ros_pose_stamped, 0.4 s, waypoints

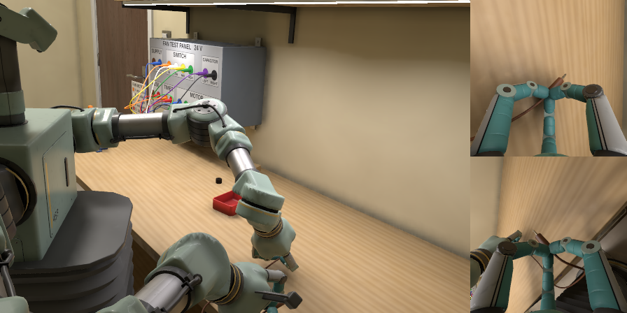R 490 -206 76, 60 45 -66, -63 -24 -74, 1, tips 0 -6 131, 9 4 134, -8 4 134. L 569 22 26, 37 48 -80, 49 63 60, 3, tips 0 9 130, 8 -3 132, -9 -4 132. Base. Camera 324 -762 533, 15 94 -31, 99 -14 5
right_pose: {position: {x: 0.4899, y: -0.2056, z: 0.0761}, orientation: {x: -0.773, y: 0.481, z: -0.148, w: 0.386}}
right_gripper: {position: 0.0011}
right_thumb: {thumb_x: 0.0000, thumb_y: -0.0062, thumb_z: 0.1305}
right_index: {index_x: 0.0094, index_y: 0.0037, index_z: 0.1335}
right_middle: {middle_x: -0.0084, middle_y: 0.0037, middle_z: 0.1337}
left_pose: {position: {x: 0.5694, y: 0.0222, z: 0.0261}, orientation: {x: 0.305, y: 0.898, z: 0.302, w: 0.101}}
left_gripper: {position: 0.0026}
left_thumb: {thumb_x: 0.0000, thumb_y: 0.0087, thumb_z: 0.1301}
left_index: {index_x: 0.0084, index_y: -0.0032, index_z: 0.1319}
left_middle: {middle_x: -0.0094, middle_y: -0.0041, middle_z: 0.1316}
base: {forward: 0.0000, left: 0.0000, turn_left: 0.000}

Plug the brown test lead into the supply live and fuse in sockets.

right_pose: {position: {x: 0.4903, y: -0.2053, z: 0.1069}, orientation: {x: -0.773, y: 0.481, z: -0.148, w: 0.386}}
right_gripper: {position: 0.0000}
right_thumb: {thumb_x: 0.0000, thumb_y: 0.0007, thumb_z: 0.1263}
right_index: {index_x: -0.0049, index_y: -0.0028, index_z: 0.1217}
right_middle: {middle_x: 0.0060, middle_y: -0.0038, middle_z: 0.1219}
left_pose: {position: {x: 0.5645, y: 0.0254, z: 0.1127}, orientation: {x: 0.322, y: 0.888, z: 0.302, w: 0.126}}
left_gripper: {position: 0.0000}
left_thumb: {thumb_x: 0.0000, thumb_y: 0.0047, thumb_z: 0.1281}
left_index: {index_x: -0.0028, index_y: 0.0019, index_z: 0.1240}
left_middle: {middle_x: 0.0007, middle_y: 0.0001, middle_z: 0.1247}
base: {forward: -0.0001, left: 0.0002, turn_left: 0.000}
